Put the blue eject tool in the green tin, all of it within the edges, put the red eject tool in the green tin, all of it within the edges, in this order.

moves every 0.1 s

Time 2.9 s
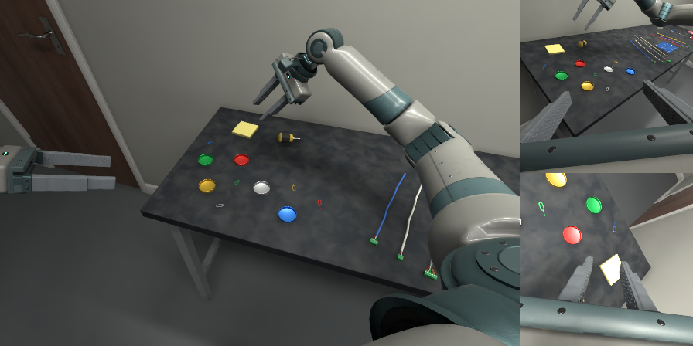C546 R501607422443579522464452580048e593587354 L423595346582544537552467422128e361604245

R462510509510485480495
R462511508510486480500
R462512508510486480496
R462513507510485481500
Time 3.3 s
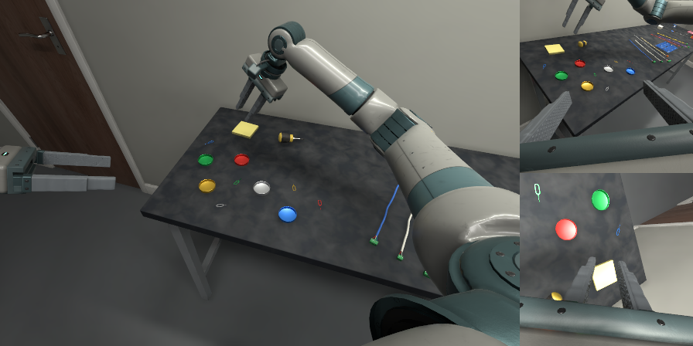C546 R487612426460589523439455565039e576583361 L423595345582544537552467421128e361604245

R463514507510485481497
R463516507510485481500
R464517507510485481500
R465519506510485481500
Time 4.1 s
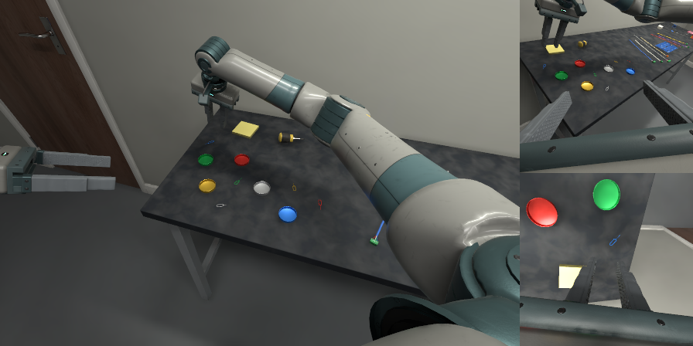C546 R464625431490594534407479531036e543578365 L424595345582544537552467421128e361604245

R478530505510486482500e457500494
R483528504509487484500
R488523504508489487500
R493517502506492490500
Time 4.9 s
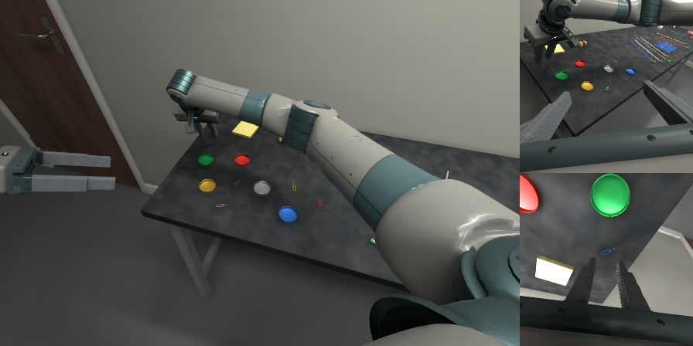C546 R457637433505589545401500511036e529579362 L424595345582543537552467421128e361604245

hold
hold
hold
R501498498
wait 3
R502502500
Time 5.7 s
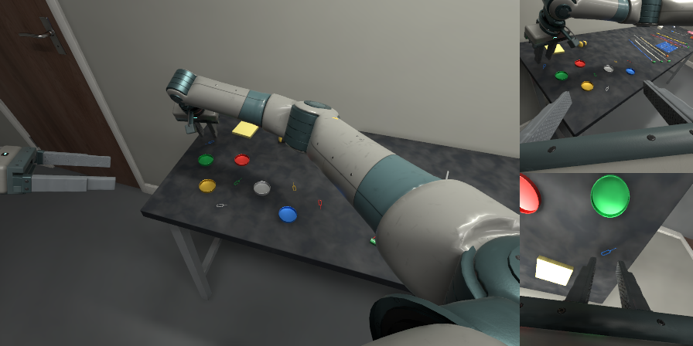C546 R457637433505589545401500511036e529579362 L424595345582543537552467421128e361604245

R503505501
R503511502
R503515502
R502515501
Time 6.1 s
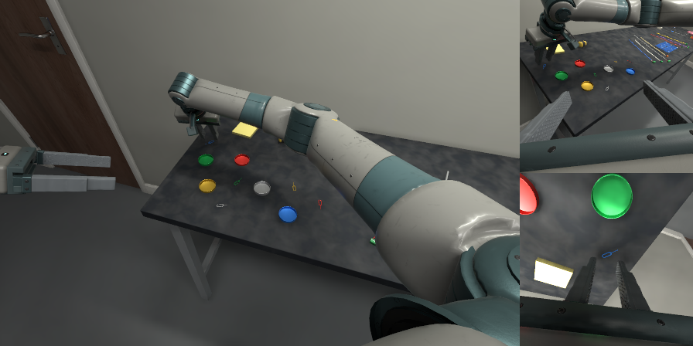C546 R458639433505589545401500511036e529581362 L424595345582543537552467421128e361604245

R502513500
R501510499
R502507498
R505504493
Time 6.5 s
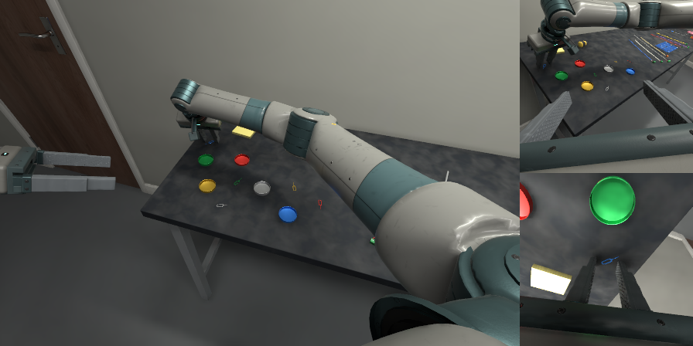C546 R458644434505589545401500511036e529583361 L424595345582543537552467421128e361604245

R509502488
R514502485
R518502484
R520502486
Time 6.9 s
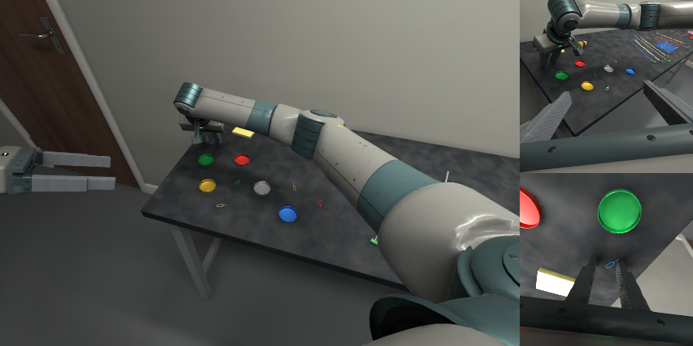C546 R461644430505589546401499511036e535584362 L424595345582543537552467421128e361604245

R521502489e519501503
R517502493e512500502
hold
R503498502
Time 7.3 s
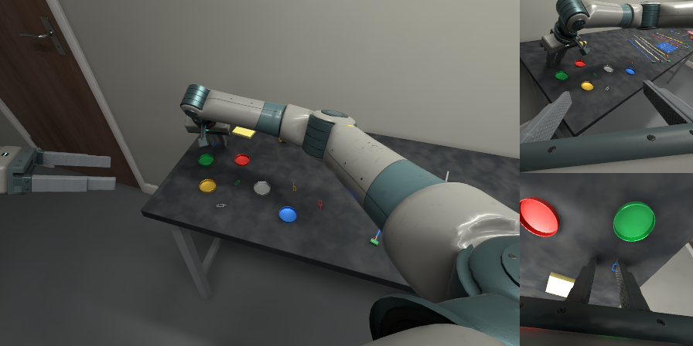C546 R465644428505589546401500511035e540585363 L424595345582543537552467421128e362604245

R497494507
R493493511
R490493512
R492495508
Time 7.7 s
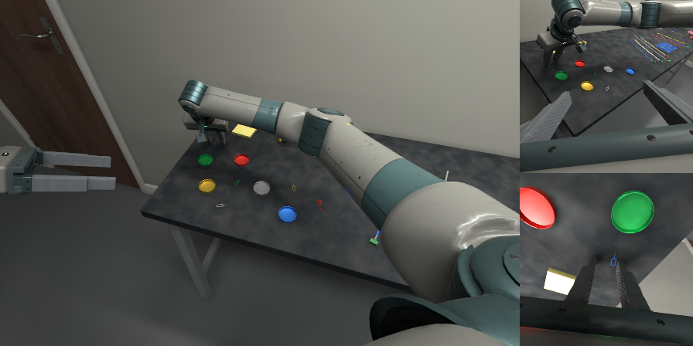C546 R463643431505589545401500511036e536583362 L424595345582543537552467421128e361604245

hold
hold
hold
R501499499500500500500
hold
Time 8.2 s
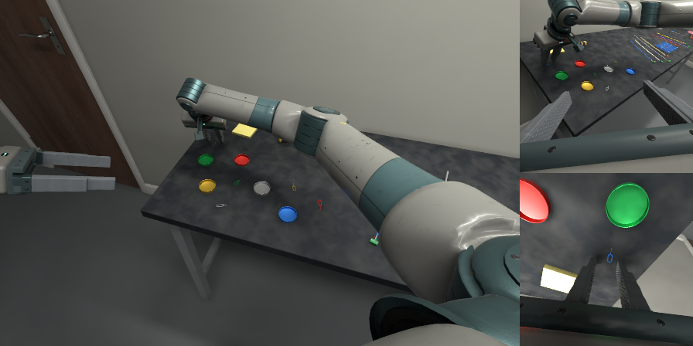C546 R462643432505589545401500511036e535583362 L423595345582543537552467421128e361604245

R500500499500500500487
R498500500501499500500
R497502501501498500495
R497503501501497500500
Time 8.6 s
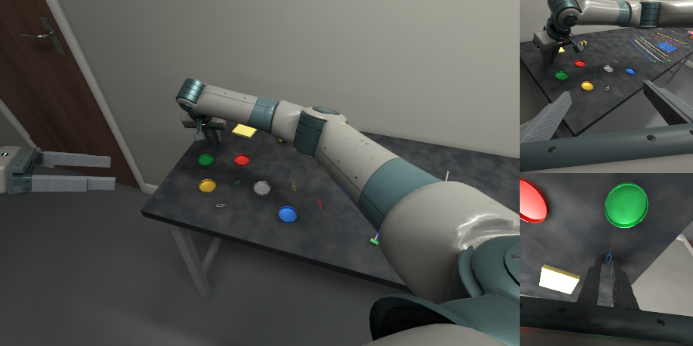C546 R462643432505589546401500510018e534583362 L423595345582543537552467421128e361604245

R498505500
R500505500
R501505499
hold
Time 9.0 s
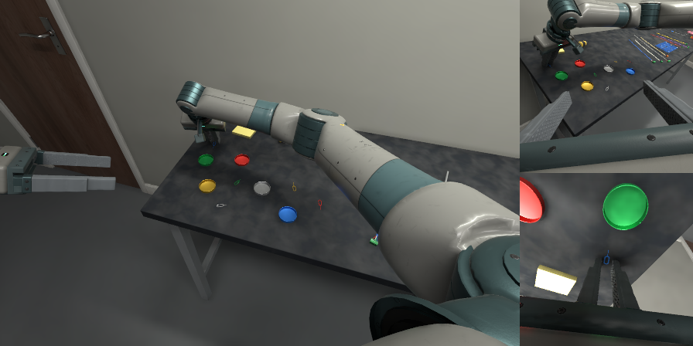C546 R461644433504589546400500508018e534584362 L424595345582543537552467421128e361604245

hold
hold
R501503500500500500497
hold
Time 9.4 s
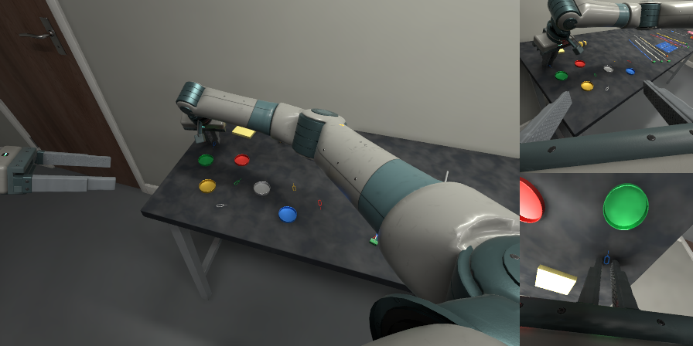C546 R461644433504588546400500508015e534584362 L423595346582543537552467421128e361604245

R501503500500500500497
hold
R501503500500500500497
hold
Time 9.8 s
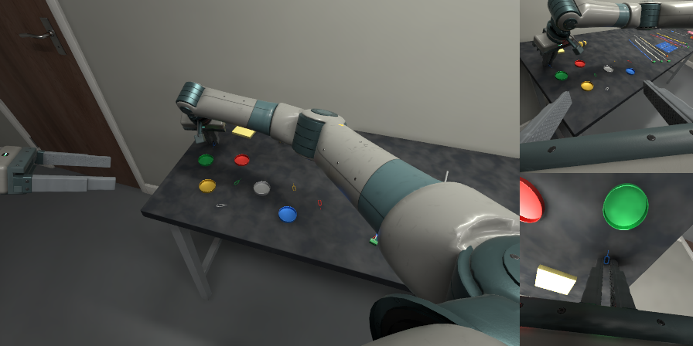C546 R461644433504588547400500508011e534584362 L423595346582543537552467421128e361604245

R501503499500500500497
hold
R502503499499500500497
hold
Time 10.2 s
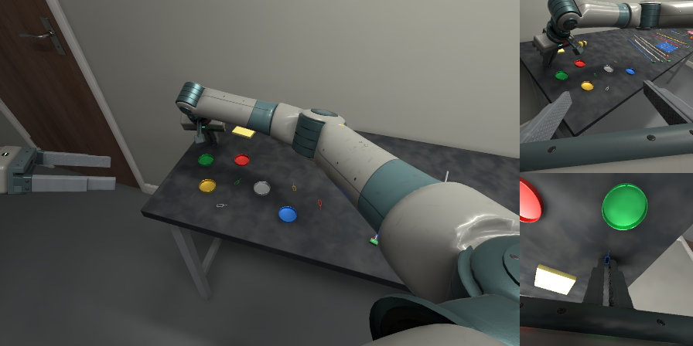C546 R461644433504588547400500508008e534584362 L423595346582543537552467421128e361604245

hold
hold
R502497500
R502491499500500500500
R500479494502500500500
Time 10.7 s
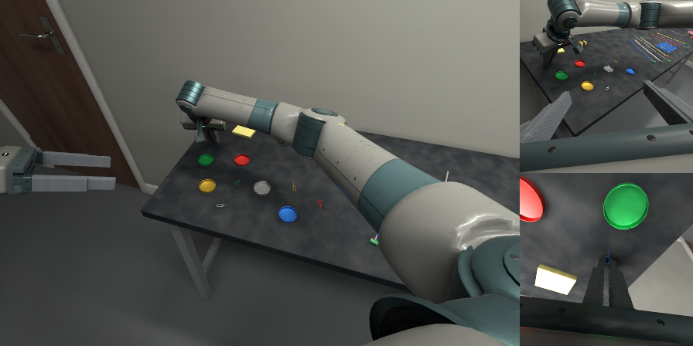C546 R461643432504589546400500508008e534583362 L424595345582543537552467421128e361604245

R498468486504500500500
R494468469506500500500e507494503
R491476454507500499500e506500501
R489491447507500499500e502507498
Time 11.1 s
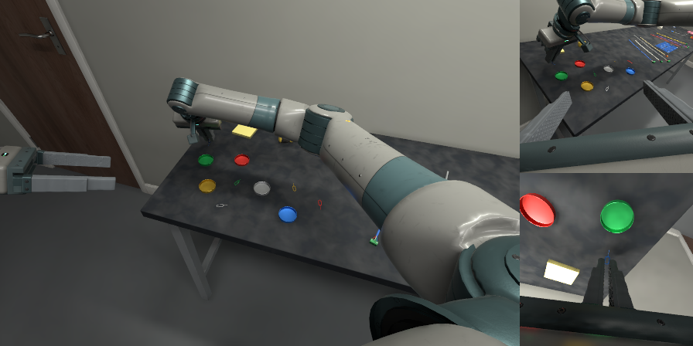C546 R459635425504586551400500508008e537582363 L424595345582543537552467421128e361604245

R490501450507501499500
R492508462505501500500
R495510475503500500500
R498508487502500500500
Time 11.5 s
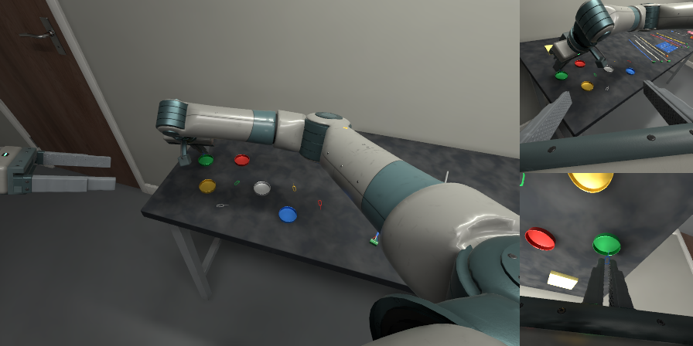C546 R456637411505582557400500508008e537586362 L424596345582543537552467421128e362604245

hold
hold
hold
hold
R501501499
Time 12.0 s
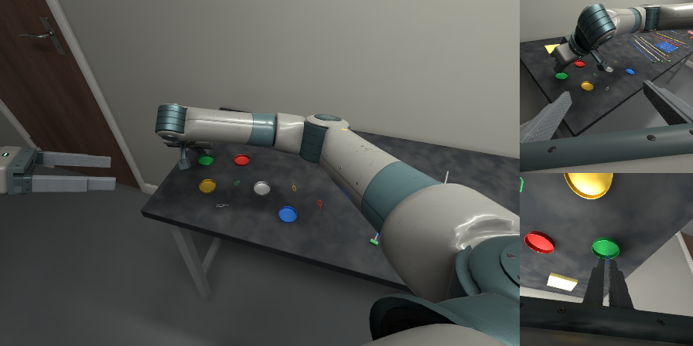C546 R456638410505582557400500508008e537587361 L424596345582543537552467421128e361604245

R502504500
R502508500
R501512500
R501512499
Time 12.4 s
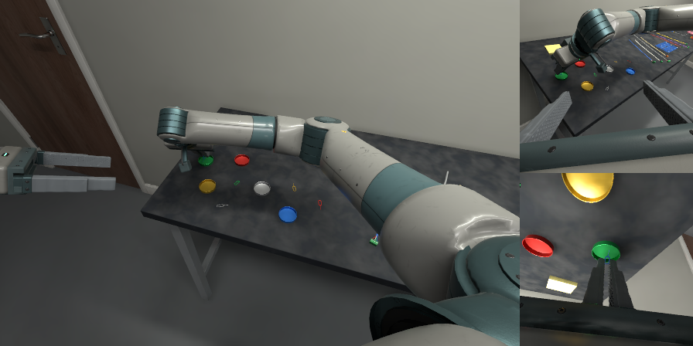C546 R456641411505582557400500508008e537588361 L424596345582543537552467421128e361604245

R500509499500500500500
R501506499
R501504500
hold
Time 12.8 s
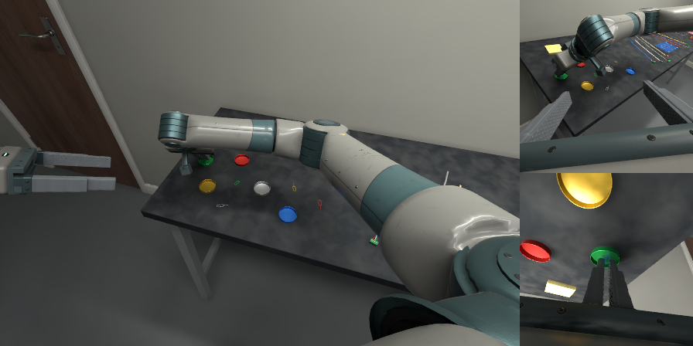C546 R456643411505582557400500508008e537589360 L424596345582543537552467421128e361604245

R501500500500500500504
hold
hold
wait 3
R501495499
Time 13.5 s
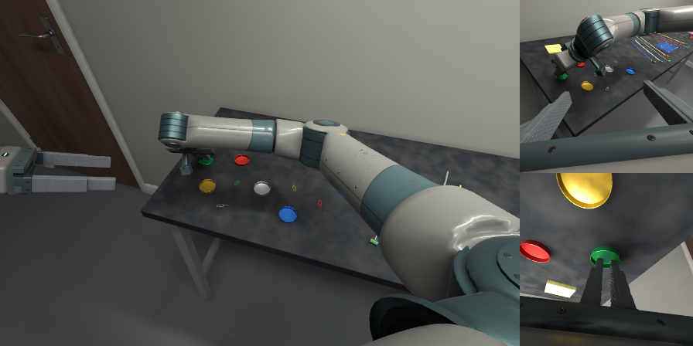C546 R456643411505582557400500508012e537590360 L423596345582543537552467421128e361604245

R501489499
R505478497499500500500
R512470494e509485507
R526466487497501500500e523485508
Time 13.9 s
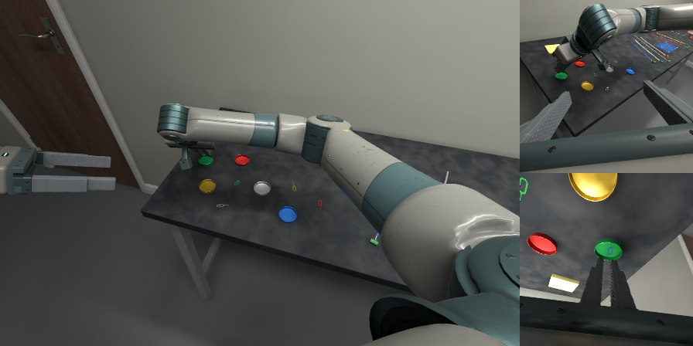C546 R458636410505582557400500508012e538587361 L424596345582543537552467421128e362604245

R541468480497501500503e537487508
R553475473496501501500e549493505
R560481470495501501505e556495503
R564488468495501500500
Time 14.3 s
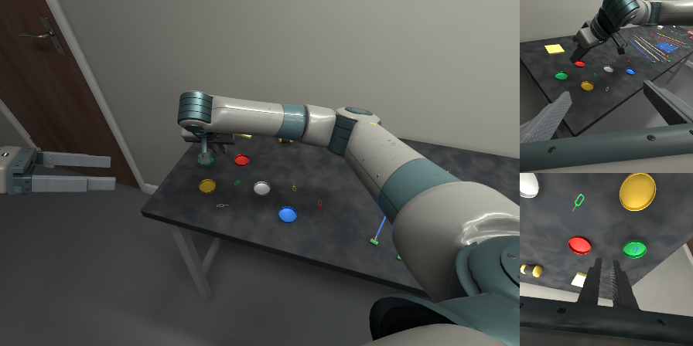C546 R471629403504584554400499509017e553584364 L423595345582543537552467421128e361604245

R565492467495501500503
R565495467495501500500e561488496
R565497466495501500503e562483494
R566498466495501500500
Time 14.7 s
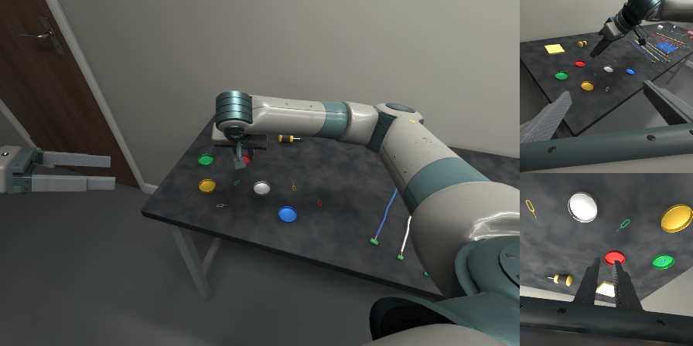C546 R494627391504587549400499510023e573581362 L423595345582543537552467421128e361604245

R566501465494501499503
R566503466494501499500
R565504466495501500500
R565507466495501500500
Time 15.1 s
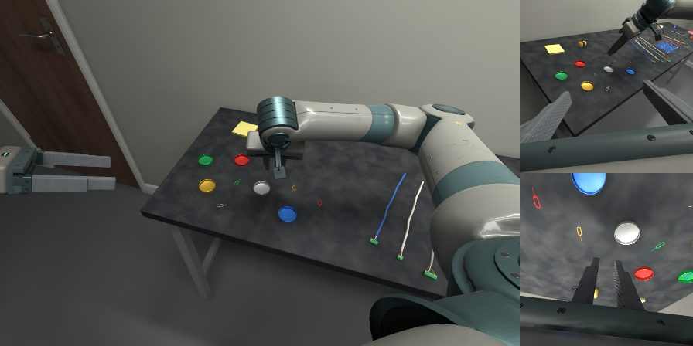C546 R515628381504589545401500510026e593578357 L423595346582543537552467421128e361604245

R564510466495501500500
R562515467495501500500
R559519468495501500503
R551522472496501500500e550485466
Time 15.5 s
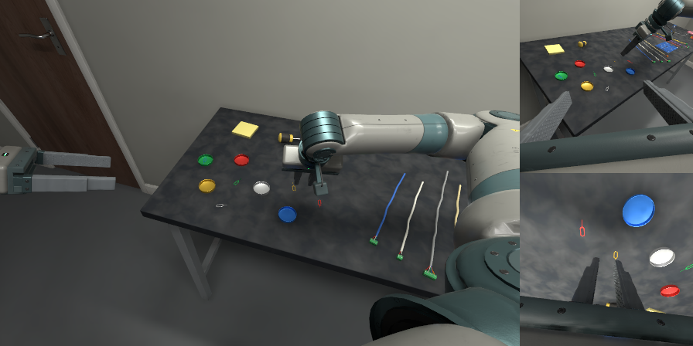C546 R534633371504591540401500511029e614575346 L423595346582543537552467421128e361604245

R541522477496501500500
R528519484
R518515489
hold
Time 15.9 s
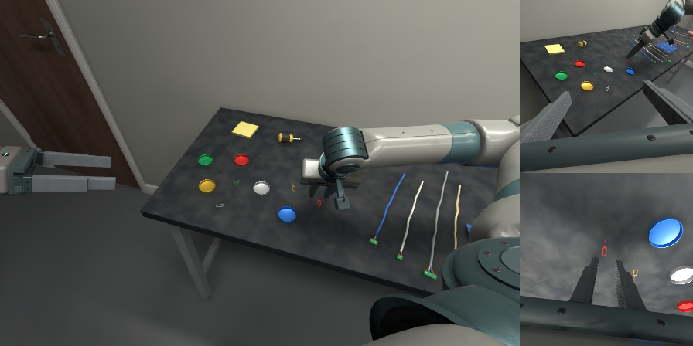C546 R543638366504592538401500512029e625572338 L423595346582544537552467421128e361604245

hold
R501500498
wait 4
R499499499
hold
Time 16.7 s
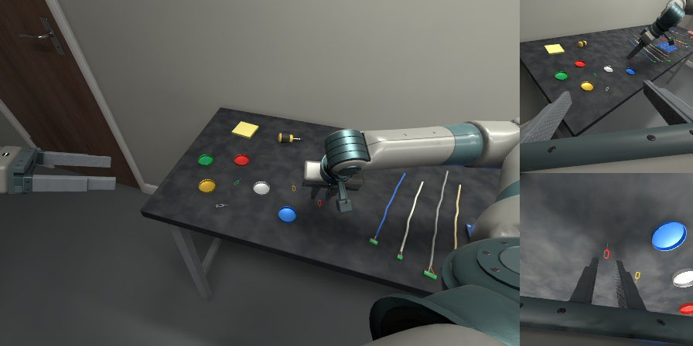C546 R544640365504593537401500512029e626571337 L423596346582544537552467421128e361604245

hold
R500504500500499500492
R501508501500498500489
R501512501500496500500
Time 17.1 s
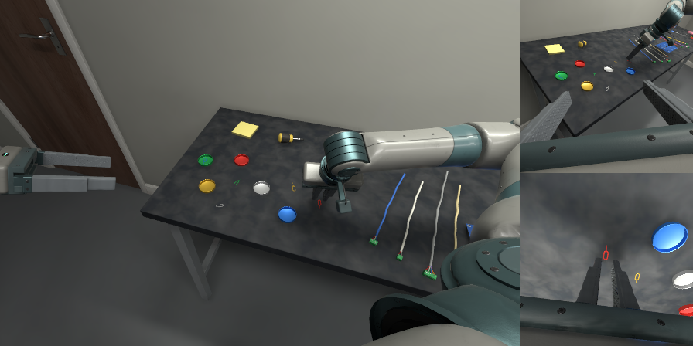C546 R544641366504593537401500511018e626572337 L423596346582544537552467421128e361604245

R501513500500496500500
R500511500
R500508499
hold
